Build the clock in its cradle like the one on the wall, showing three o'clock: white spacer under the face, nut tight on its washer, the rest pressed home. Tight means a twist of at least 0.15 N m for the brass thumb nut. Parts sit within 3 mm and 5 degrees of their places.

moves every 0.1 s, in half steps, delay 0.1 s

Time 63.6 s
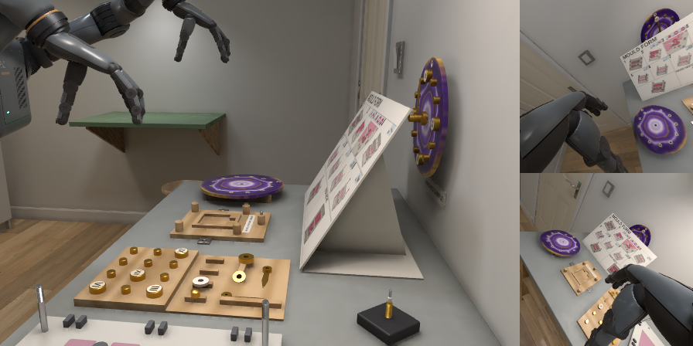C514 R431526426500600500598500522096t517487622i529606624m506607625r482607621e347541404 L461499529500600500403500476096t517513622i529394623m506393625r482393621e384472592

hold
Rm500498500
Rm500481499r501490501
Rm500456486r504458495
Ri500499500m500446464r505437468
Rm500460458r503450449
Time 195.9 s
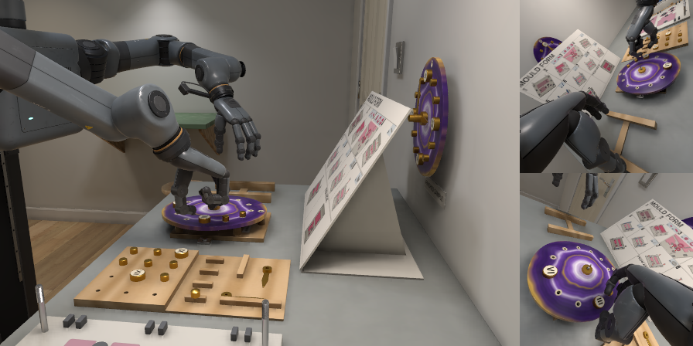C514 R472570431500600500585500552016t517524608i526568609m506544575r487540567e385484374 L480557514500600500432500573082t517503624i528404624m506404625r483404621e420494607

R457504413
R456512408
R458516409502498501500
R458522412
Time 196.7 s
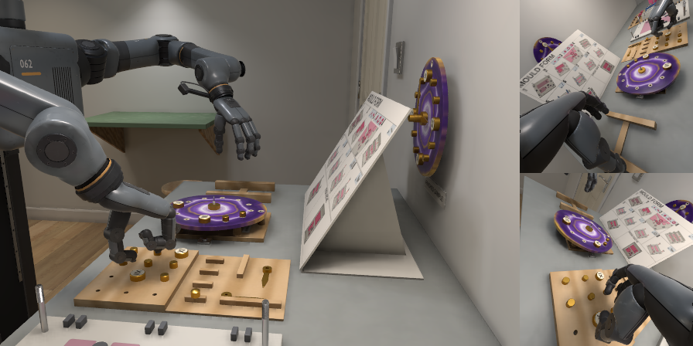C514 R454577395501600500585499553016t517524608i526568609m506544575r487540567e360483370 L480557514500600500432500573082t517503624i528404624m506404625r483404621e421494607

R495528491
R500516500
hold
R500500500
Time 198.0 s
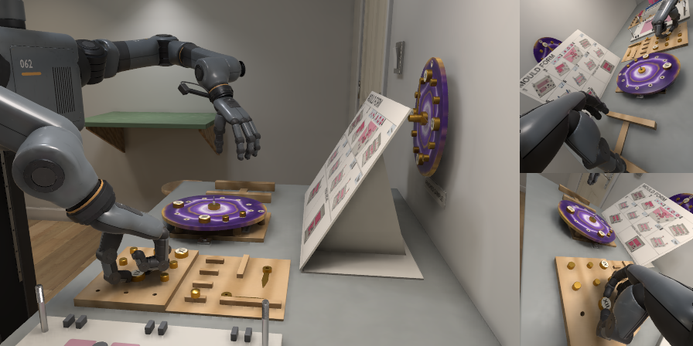C514 R453583392500600500585500553010t517527608i525562609m506544575r487540567e361484369 L480557514500600500432500573082t517503624i528404624m506404625r483404621e420494607

Rt502513495i499489494
Ri499489494m500500497r500500497
R500498500t502513495i499487493m500500497r500500497
R500490500m500500497r500500497
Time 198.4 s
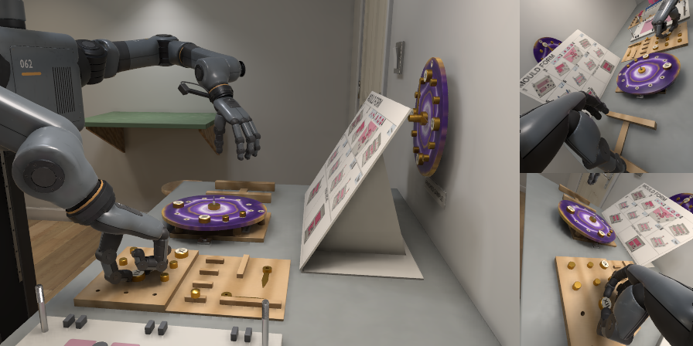C514 R453583392500600500585500553007t517529607i525561609m506544571r487540563e361484369 L480557514500600500432500573082t517503624i528404624m506404625r483404621e421494607

R500480500i499486493m500500497r500500497
R500470500m500500497r500500497
R502462504
R518460525m500500497r500501498
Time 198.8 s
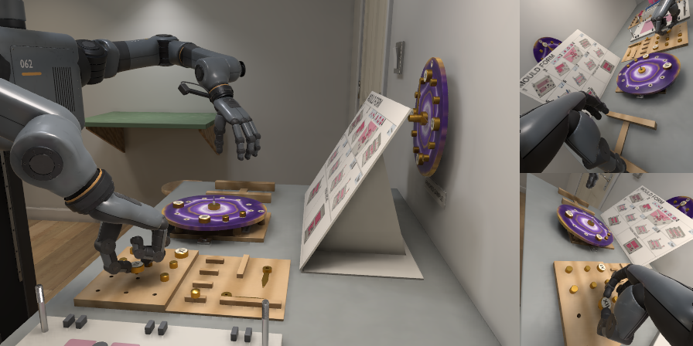C514 R453578392500600500585500553007t517529608i525561609m506544567r487540559e359483370 L480557514500600500432500573082t517503624i528404624m506404625r483404621e421494607

R536464550499502502500
R553472574e553488504
R563478587500504500500m500501498r500501499
R566482593
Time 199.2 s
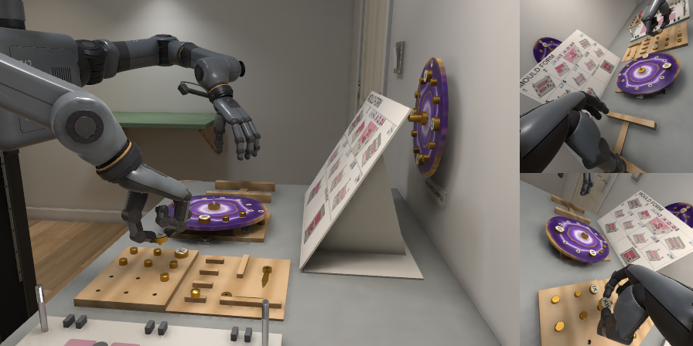C514 R462571405500600500586501552007t517529608i525561609m506544565r487541558e364482370 L480557514500600500432500573082t517503624i528404624m506404625r483404621e421494607

R564486593500504500500
R564488593501506498500
R565492594500506497500e585500528
R565496594500504497500
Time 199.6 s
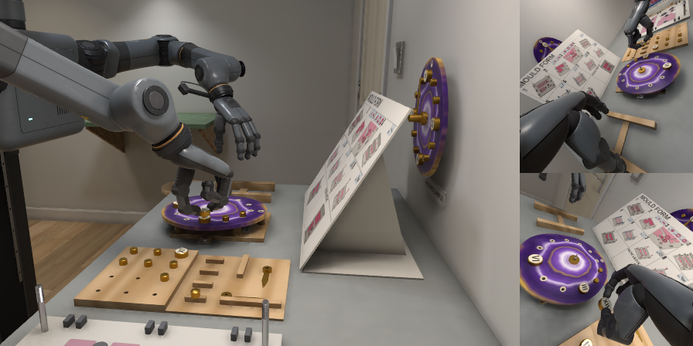C514 R476568425499600500587501549007t517529608i525561609m506545563r487542557e382481374 L480557514500600501432500573082t517503624i528404624m506404625r483404621e420494607

R568498594501504498500
R563506590501504498500
R557514579501504498500
R540524553
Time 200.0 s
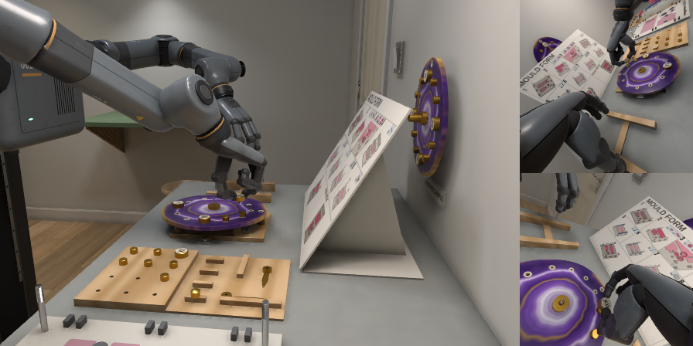C514 R491568446500600500588500547007t517529608i525561609m506545563r487542557e402483383 L480557514500600500432500573082t517503624i528404624m506404625r483404621e420494607

R520530526e532516524
R506520508e512512507
Re503510500
hold
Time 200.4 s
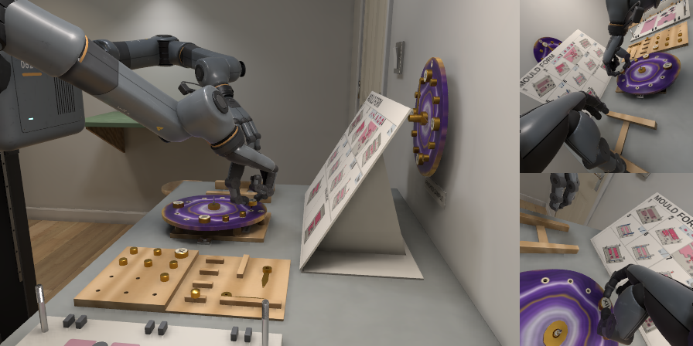C514 R495573452500600500589500546007t517529608i525561609m506545563r487542557e410487388 L480557514500600500432500573082t517503624i528404624m506404625r483404621e420494607

hold
R498504499
R498506499
R500508497
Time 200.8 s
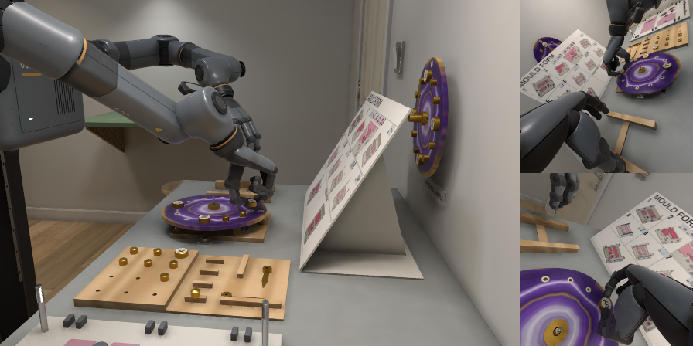C514 R495574451500600500589500546007t517529608i525561609m506545563r487542557e410488388 L480557514500600500432500573082t517503624i528404624m506404625r483404621e420494607

R500508497
R498510499
R500510500
hold
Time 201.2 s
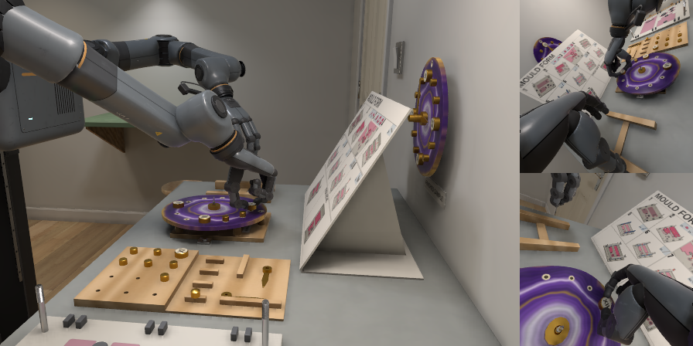C514 R495575451500600500589500546007t517529608i525561609m506545563r487542557e410489388 L480557514500600500432500573082t517503624i528404624m506404625r483404621e420494607

R498502499
R498500499
hold
Rt502510496i499489494
Rt501503499i500496498
R500500500t500499500i500501500
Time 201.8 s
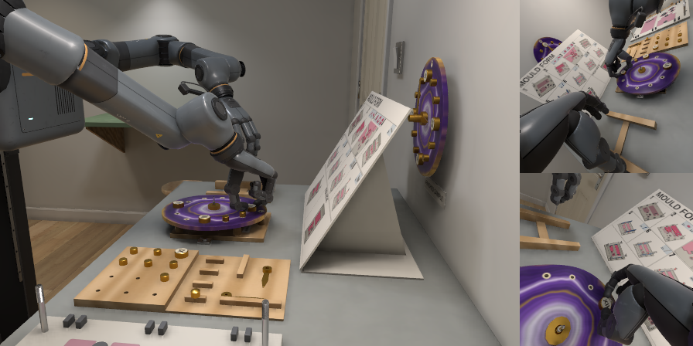C514 R495576451500600500589500546007t517529608i525561609m506545563r487542557e410490388 L480557514500600500432500573082t517503624i528404624m506404625r483404621e420494607

Rt500498500
Rt500498500i500502500
Rt500497500i500503500
Rt500496500i500505500
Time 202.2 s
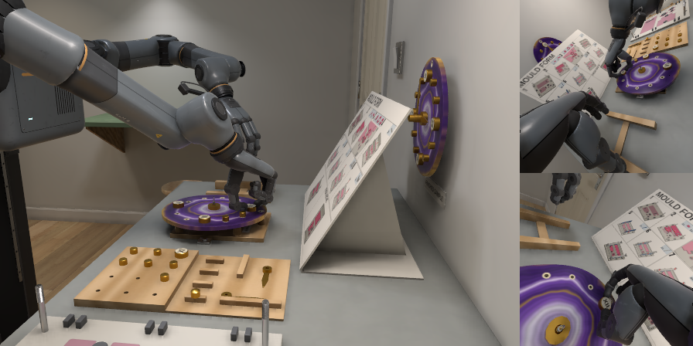C514 R495576451500600500589500546010t517527608i525562609m506545563r487542557e410490388 L480557514500600500432500573082t517503624i528404624m506404625r483404621e420494607

Rt500498500i500505500m500499503r500499502
Rm500500506r500499505
Rt501501500m500500506r500499505
Rm500500506r500499506
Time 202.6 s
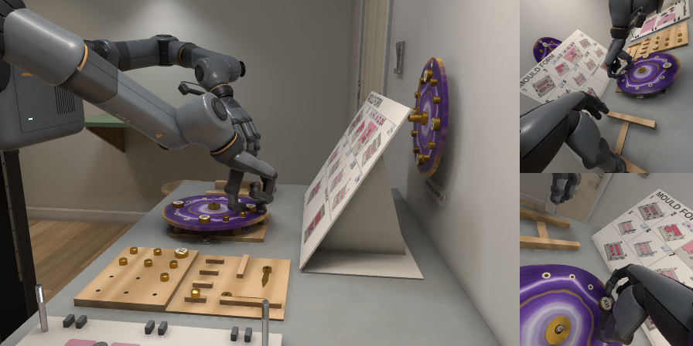C514 R495576451500600500589500546016t516524608i526568609m506544566r487541559e410490388 L480557514500600500432500573082t517503624i528404624m506404625r483404621e420494607

Rm500499505r500499505
Ri500499500m500499504
R500496500r500500502
R500492500
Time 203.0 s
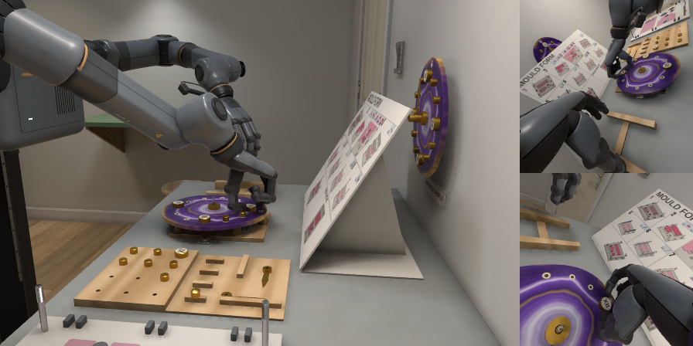C514 R495576451500600500589500546014t517525608i526568609m506544573r487540566e410490388 L480557514500600500432500573082t517503624i528404624m506404625r483404621e420494607

R500482500m500500501
R495474496
R476472478
R453476457
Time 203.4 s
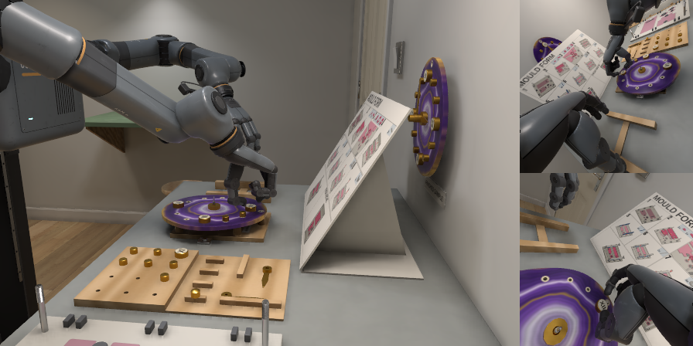C514 R494572451500600500589500546014t517525608i526567609m506543575r487540567e409487387 L480557514500600500432500573082t517503624i528404624m506404625r483404621e420494607

R431484436e425478452
R418496423e413480452
R415504421499498502500
R414510422
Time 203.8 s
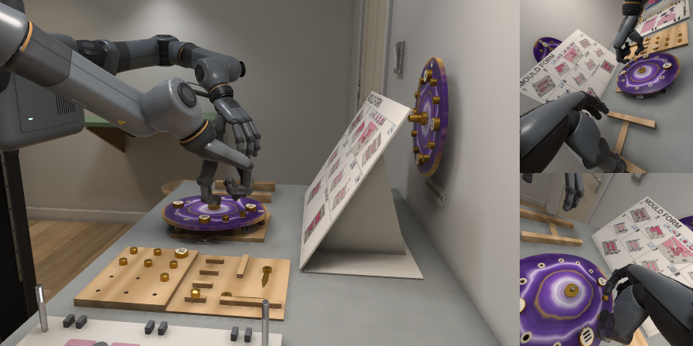C514 R481569438501600500589499546014t517525608i526567609m506543575r487540567e394483378 L480557514500600500432500573082t517503624i528404624m506404625r483404621e420494607

R414514422502498501500
R414518422502498501500
R414522422500498503500
R418524423
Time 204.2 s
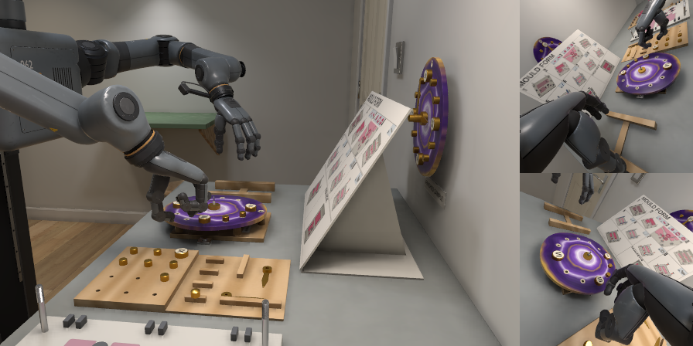C514 R462571421501600500588499547014t517525608i526567609m506543575r487540567e370483370 L480557514500600500432500573082t517503624i528404624m506404625r483404621e420494607

R427530431499498502500
R440536444
R462536467502498501500
R484532487
